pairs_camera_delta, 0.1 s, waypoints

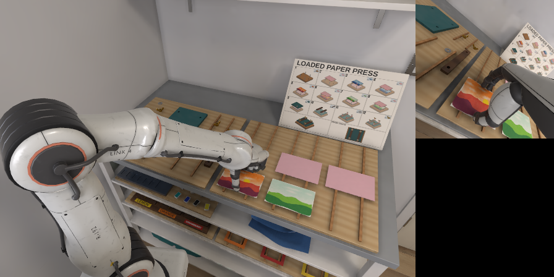R 121 135 903, 6 75 66, 44 -61 66, 79, tips 20 15 177, 34 113 178, 9 117 178, -14 58 83, -30 58 75. Base. Camera 742, -5 -75 -66

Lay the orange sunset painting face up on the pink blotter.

position x=-7 y=-11 z=-4 rotation rx=+0.5 ry=+0.0 rz=+0.3 grip=-14 thumb thumb_x=+3 thumb_y=+24 thumb_z=-2 index index_x=-1 index_y=-11 index_z=-1 middle middle_x=+0 middle_y=-12 middle_z=-2 ring ring_x=-1 ring_y=+1 ring_z=-2 little little_x=+0 little_y=+1 little_z=-3
